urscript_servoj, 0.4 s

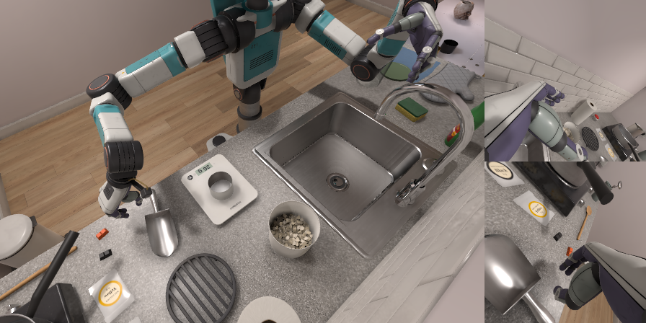R joints -48 68 61 103 52 -105 79, 256 -650 979, -13 21 -97, -7 -98 -20, 30, tips 15 25 122, 24 71 123, 7 70 123, -9 31 78, -18 33 70. L joints 68 13 -16 107 65 -87 83, 522 -30 1327, -14 -93 -33, -99 11 10, 93, tips 15 10 122, 21 -103 119, 4 -105 123, -13 -106 119, -28 -102 98. Torso joints 416. Camera 715 -579 1637, -47 34 -81, 62 78 -3
servoj([-0.8428, 1.1876, 1.0680, 1.8052, 0.9060, -1.8322, 1.3717]) # right
rq_move(172) # right
set_thumb([0.015, 0.025, 0.122]) # right
set_index([0.024, 0.071, 0.123]) # right
set_middle([0.007, 0.070, 0.123]) # right
set_ring([-0.009, 0.031, 0.078]) # right
set_little([-0.018, 0.033, 0.070]) # right
servoj([1.1868, 0.2214, -0.2777, 1.8617, 1.1402, -1.5184, 1.4437]) # left
rq_move(0) # left
set_thumb([0.015, 0.010, 0.122]) # left
set_index([0.021, -0.103, 0.119]) # left
set_middle([0.004, -0.105, 0.123]) # left
set_ring([-0.013, -0.106, 0.119]) # left
set_little([-0.028, -0.102, 0.098]) # left
set_torso([0.416])

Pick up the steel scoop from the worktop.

servoj([-0.8061, 1.2209, 0.9798, 1.8904, 0.9601, -1.9231, 1.6461]) # right
rq_move(171) # right
set_little([-0.017, 0.032, 0.070]) # right
